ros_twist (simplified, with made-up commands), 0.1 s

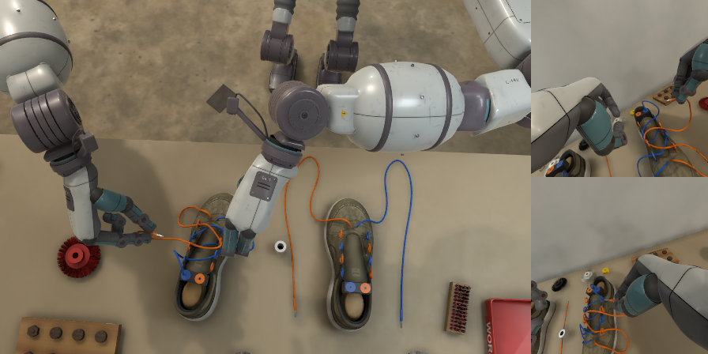R 881 -248 167, 6 70 -71, 94 -27 -20, 0, tips 21 47 153, 25 67 155, 9 56 79. L 866 -77 195, 37 -20 -91, -91 9 -39, 3, tips 24 -41 134, 26 -75 136, 9 -54 93. Base. Camera 980 5 1023, -27 -6 -96, -16 99 -1

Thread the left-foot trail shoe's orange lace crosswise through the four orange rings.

right_twist: {linear: {x: -0.037, y: -0.025, z: 0.185}, angular: {x: 0.21, y: -0.24, z: -0.07}}
right_gripper: {position: 0.000}
right_thumb: {thumb_x: 0.000, thumb_y: 0.000, thumb_z: 0.000}
right_index: {index_x: 0.000, index_y: 0.000, index_z: 0.000}
right_middle: {middle_x: 0.000, middle_y: 0.000, middle_z: 0.000}
left_twist: {linear: {x: -0.015, y: 0.071, z: 0.073}, angular: {x: -0.24, y: 0.15, z: -0.07}}
left_gripper: {position: 0.003}
left_thumb: {thumb_x: 0.000, thumb_y: 0.000, thumb_z: 0.000}
left_index: {index_x: 0.000, index_y: 0.000, index_z: 0.000}
left_middle: {middle_x: 0.000, middle_y: 0.000, middle_z: 0.000}
cmd_vel: {linear: {x: 0.000, y: 0.000}, angular: {z: 0.00}}
